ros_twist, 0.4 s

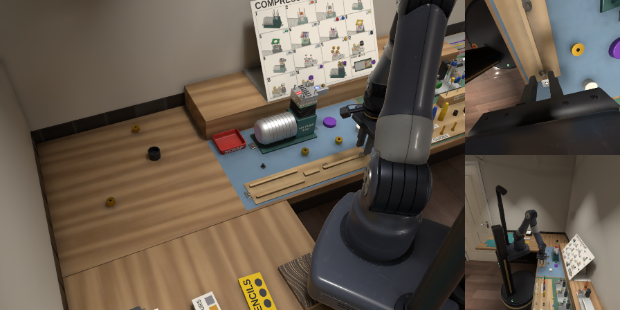R 171 -346 45, 1 0 -100, 77 -63 0, 25. Base. Camera 79 685 964, 32 -63 -71, -89 -46 1

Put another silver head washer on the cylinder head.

twist: {linear: {x: 0.001, y: 0.000, z: -0.016}, angular: {x: 0.00, y: 0.00, z: 0.00}}
gripper: {position: 0.025}
cmd_vel: {linear: {x: 0.000, y: 0.000}, angular: {z: 0.000}}
